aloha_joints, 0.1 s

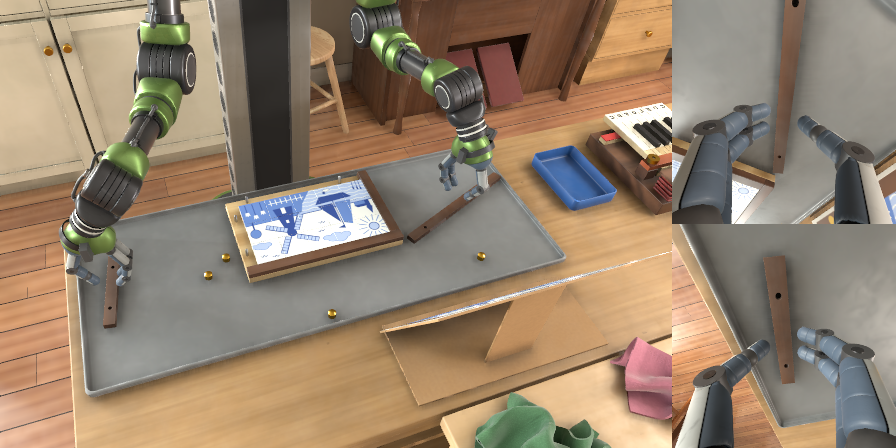R joints 24 15 80 -36 -85 -105, 506 -477 811, 0 4 -100, 15 99 4, 30, tips 0 -24 145, 12 23 147, -12 23 147. L joints 5 -1 103 -12 -65 -161, 515 279 831, -3 -1 -100, 92 38 -3, 30, tips 0 24 145, 12 -23 146, -12 -23 147. Torso joints 657. Base. Camera 1275 -333 1704, -63 26 -73, 35 94 4
[0.091, -0.012, 1.791, -0.203, -1.142, -2.813, 0.24, 0.000, 0.024, 0.145, 0.012, -0.023, 0.146, -0.012, -0.023, 0.147, 0.422, 0.257, 1.399, -0.636, -1.478, -1.835, 0.24, 0.000, -0.024, 0.145, 0.012, 0.023, 0.147, -0.012, 0.023, 0.147, 0.657, 0.000, 0.000, 0.000]

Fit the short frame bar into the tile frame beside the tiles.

[0.091, -0.012, 1.791, -0.203, -1.142, -2.813, 0.24, 0.000, 0.023, 0.146, 0.012, -0.022, 0.147, -0.012, -0.023, 0.147, 0.424, 0.260, 1.332, -0.636, -1.426, -1.798, 0.24, 0.000, -0.024, 0.146, 0.012, 0.023, 0.147, -0.012, 0.023, 0.147, 0.657, 0.000, 0.000, 0.000]
